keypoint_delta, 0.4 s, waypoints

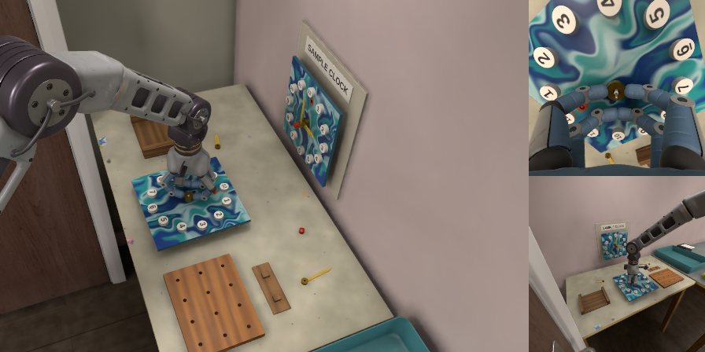R -111 887 765, 0 100 0, -99 0 11, 19, tips 19 -18 131, 18 17 130, -18 6 131, -18 -5 131. Base. Camera 1723, 5 73 68, 100 -7 0

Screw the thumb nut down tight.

R509501498479501490518500509t500507497i500491496m500490495r500510495 B500500500
